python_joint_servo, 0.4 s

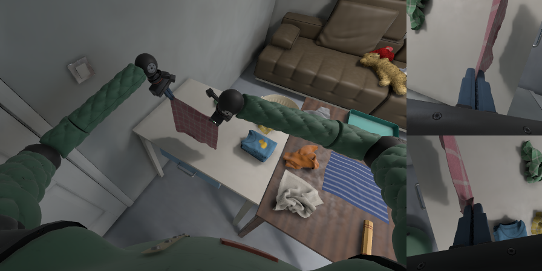R joints 54 35 -75 119 -142 80 16, 686 4 1083, 43 21 -88, 83 -48 29, 2. L joints 37 40 -38 102 62 -86 102, 800 234 1084, 18 -32 -93, -86 41 -30, 2. Torso joints 939. Base. Head 6 53. Camera 140 9 1689, 59 6 -81, 10 -100 0
right.servo_j([0.941, 0.606, -1.309, 2.077, -2.481, 1.394, 0.272])
right.gripper.move(0.002)
left.servo_j([0.652, 0.706, -0.668, 1.781, 1.081, -1.503, 1.782])
left.gripper.move(0.002)
torso.move(0.939)
base.move(0.000, 0.000, 0.000)
head.move(0.099, 0.929)

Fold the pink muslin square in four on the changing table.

right.servo_j([0.888, 0.622, -1.308, 2.097, -2.520, 1.313, 0.287])
right.gripper.move(0.005)
left.servo_j([0.625, 0.728, -0.677, 1.798, 1.070, -1.510, 1.786])
left.gripper.move(0.000)
